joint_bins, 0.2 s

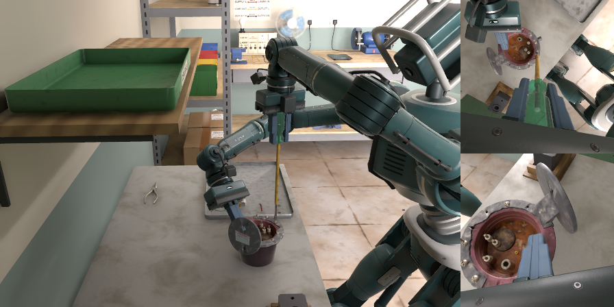R joints 81 15 -91 61 -50 74 -92, 495 39 100, -37 62 -69, 80 59 10, 0. L joints 124 14 -94 87 -57 96 5, 401 3 335, 0 -1 -100, -93 -37 1, 23. Torso joints 351. Base. Camera 568 956 703, -4 -92 -39, -100 5 -1

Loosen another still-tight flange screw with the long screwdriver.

128 128 128 128 128 128 128 0 128 127 132 123 128 133 113 1 128 128 128 128
